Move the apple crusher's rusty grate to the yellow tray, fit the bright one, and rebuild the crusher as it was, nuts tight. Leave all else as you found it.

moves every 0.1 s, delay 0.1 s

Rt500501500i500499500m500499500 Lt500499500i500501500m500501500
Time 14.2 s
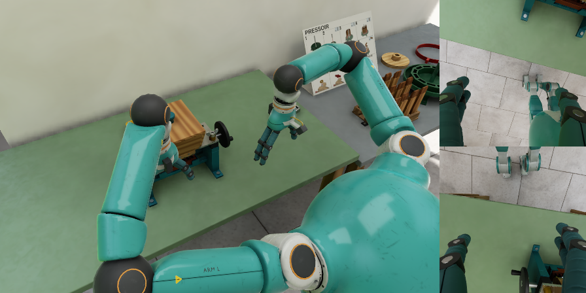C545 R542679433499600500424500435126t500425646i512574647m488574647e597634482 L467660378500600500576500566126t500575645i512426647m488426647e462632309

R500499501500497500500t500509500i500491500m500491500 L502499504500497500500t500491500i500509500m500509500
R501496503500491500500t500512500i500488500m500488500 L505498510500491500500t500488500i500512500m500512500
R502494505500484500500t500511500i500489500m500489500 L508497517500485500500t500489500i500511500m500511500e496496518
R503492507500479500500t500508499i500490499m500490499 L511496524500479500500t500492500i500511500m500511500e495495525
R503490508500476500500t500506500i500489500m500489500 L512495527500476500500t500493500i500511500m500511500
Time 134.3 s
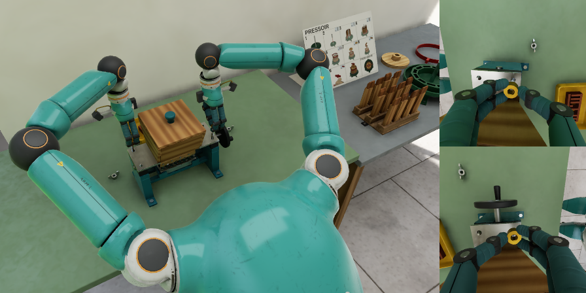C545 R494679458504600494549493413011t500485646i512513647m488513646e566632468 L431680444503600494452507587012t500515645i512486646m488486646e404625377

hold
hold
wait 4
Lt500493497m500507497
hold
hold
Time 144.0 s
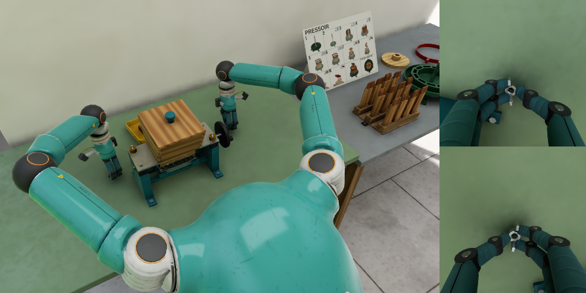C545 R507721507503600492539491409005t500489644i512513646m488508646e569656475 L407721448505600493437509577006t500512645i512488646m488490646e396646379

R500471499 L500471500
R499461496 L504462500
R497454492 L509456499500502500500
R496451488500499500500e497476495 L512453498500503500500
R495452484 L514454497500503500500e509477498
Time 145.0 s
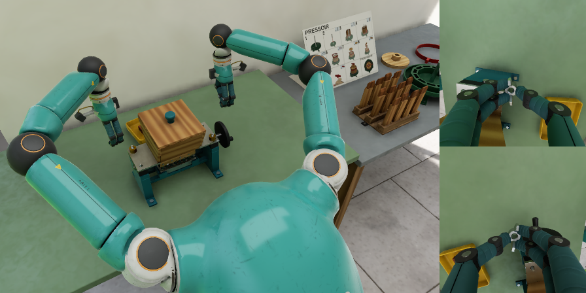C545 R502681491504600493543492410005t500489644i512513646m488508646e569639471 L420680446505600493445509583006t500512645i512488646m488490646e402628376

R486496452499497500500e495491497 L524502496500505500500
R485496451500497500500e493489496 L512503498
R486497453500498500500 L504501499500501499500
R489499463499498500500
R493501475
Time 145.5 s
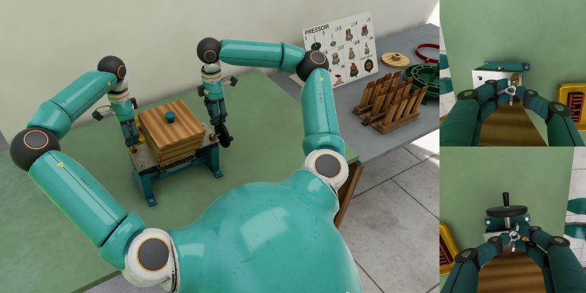C545 R495679467504600493547492412005t500489644i512513646m488508646e565634469 L431680444504600493452508587006t500512645i512488646m488490646e404626378

R496502488
hold
R500500500
hold
hold
R500502500500499500500 L499503500
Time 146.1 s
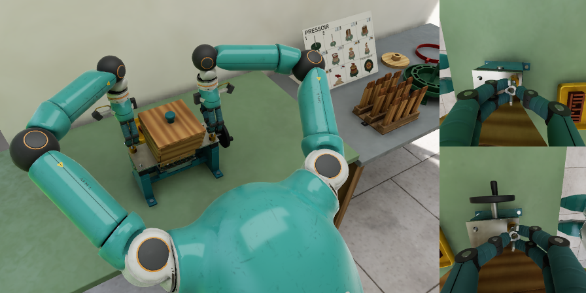C545 R493680457504600492548491413005t500489644i512513646m488508646e563634469 L431680444505600493453509588006t500512645i512488646m488490646e404626378

R499504500 L499505500
R499505500 L500506500500499500500
R500505500 L500506500
R500505500 L500505500
R500505500 L500504500
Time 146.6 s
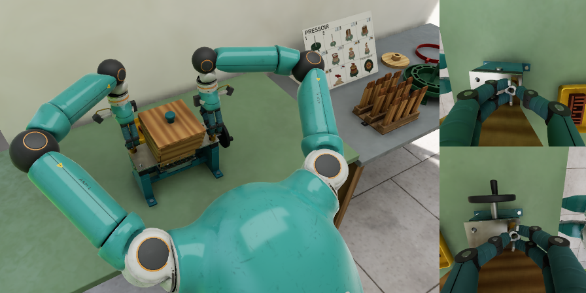C545 R492682457504600492549491413005t500489644i512513646m488508646e563635469 L431683444505600493452509587006t500512645i512488646m488490646e403627378

Ri500481491m500489495 L500503500
hold
Lt500486493i500514494m500509496
Lt500484492i500515493m500511495
Rt500513494i500486494m500492497 Lt500487494i500512495m500509497
Rt500505498i500495498m500497499 Lt500496498i500504498m500503499
R500498501500499500500t500499500i500501500m500501500 L500499500500501501500t500501500i500499500m500499500
R500497500502495501500t500498500i500502500m500502500 L500499499502505502500t500502500i500498500m500497500
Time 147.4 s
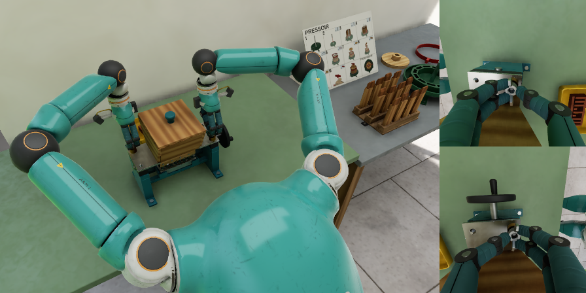C545 R492683457504600492549491413006t500488645i512514646m488508646e563635470 L431683444504600493452509587007t500513645i512488646m488490646e403628378

R502497500504490503500t500497500i500503500m500503500 L501499498504510502500t500503500i500497500m500497500
R509498498505487504500t500496500i500503500m500504500e514498499 L502498494505513502500t500504500i500496500m500496500
R517501497504486503500t500488501i500511500m500516500e521497498 L506498491505514502500t500513500i500488500m500486500
R524501493502491502500t500481500i500516500m500520499 L516498488503509501500t500520499i500483500m500482500
R527500487t500481500i500512500m500520500 L524499485t500519499
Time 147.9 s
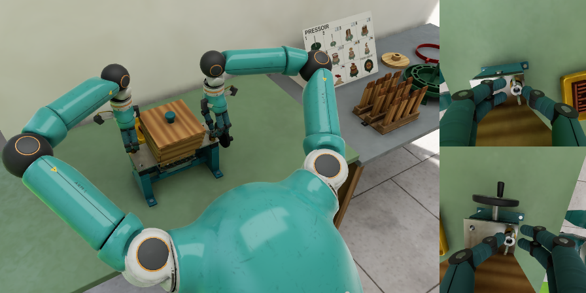C545 R496682457500600499564499423020t500480645i512519647m488515647e568634469 L432683442500600499468501595022t500522646i512482646m488484646e401627374

R517500479t500485499i500507500m500511500 L517500479t500513498m500491500e498493489
R502500474t500496500m500504501 L503500474t500506499
R486500477 L486500478t500500499
R472500484499498500500t500505500 L475500488t500496500
R468501502t500502500m500499500 L469502503t500494501
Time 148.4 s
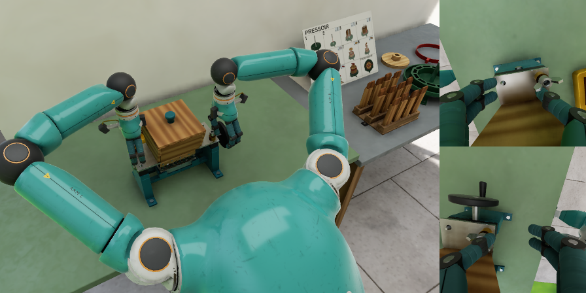C545 R501682447500600500565500424049t500466645i512531647m488533647e573633468 L437682432500600501473500596057t500542644i512468646m488469646e399625367

R476502519e485503502 L470502519t500497501
R496502528t500498501e503503501 L492503528t500500502
R515501526e518503500 L513501526
R525500510 L525500512500500500500
R526500493 L527499496t500501501
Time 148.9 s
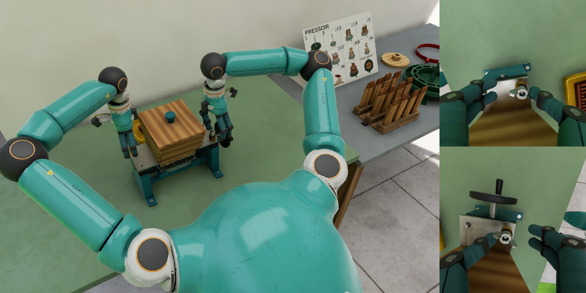C545 R497683456500600500567500425048t500466646i512532647m488532647e568634469 L432683440500600500471500596049t500534645i512468646m488469646e400627371

R516500480 L517500481
R502500473 L504500473e492495481
R486500477t500504500 L488500477t500497500e489498477
R472500486 L476501487t500495499
R472500505t500501500 L472501503
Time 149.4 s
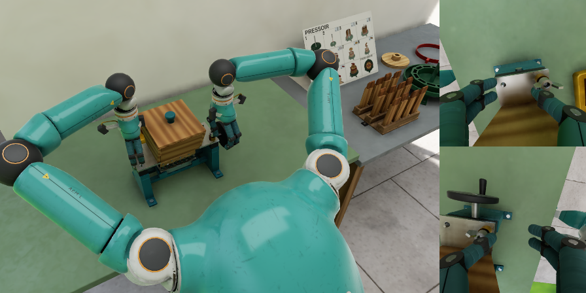C545 R500683447500600500566500425047t500467646i512532647m488532647e572633468 L436683431500600500472500596051t500536646i512468646m488468646e398625367

R480501520 L477501519t500497499
R498502527t500497500 L494501527
R514501524e518502500 L511501526
R525500510t500496500 L523500513t500504501
R527500493 L528500498t500504501
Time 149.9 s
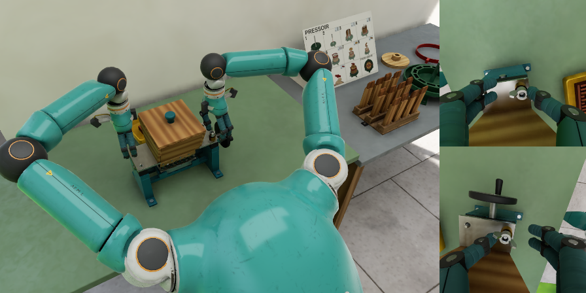C545 R497683456500600500567500425048t500467646i512532647m488532647e568635469 L431683440500600500471501596046t500531645i512468646m488468646e399627371

R516500479 L520500483
R501500473t500502500 L507500473
R485500478t500504500 L489500476
R471500486t500504500 L477500485t500497500e490501480
R471500505t500501500 L472501502t500497500
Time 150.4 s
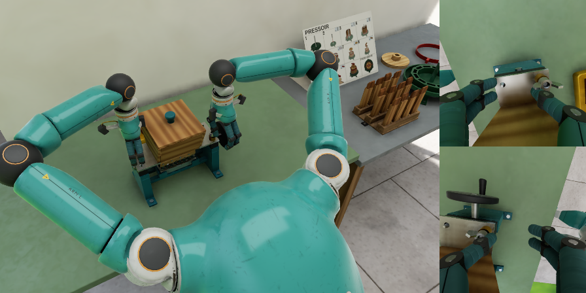C545 R500683447500600500566500425047t500468645i512532647m488532647e572634469 L436683431500600500472500596050t500536646i512468646m488468646e398626367

R481501521e487502501 L477501518t500498500
R499502527t500497500e505501500 L493502527
R515501523 L509501527t500502500
R525500509t500496500 L522500514t500503500
R526500493 L528500498t500503500
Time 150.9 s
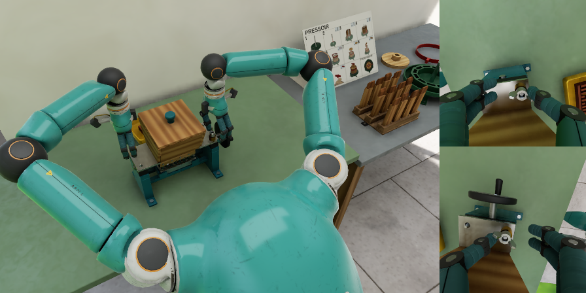C545 R497683456500600500567500425048t500467645i512532647m488532647e569634469 L431684440500600499471501596046t500531646i512468646m488468646e399627371

R516500479 L522500483t500502500
R501500472t500502500 L508500474
R484500478t500504500 L490500476
R471500487t500504500 L477500484
R472500506e476498501 L472501500t500497499e495502491
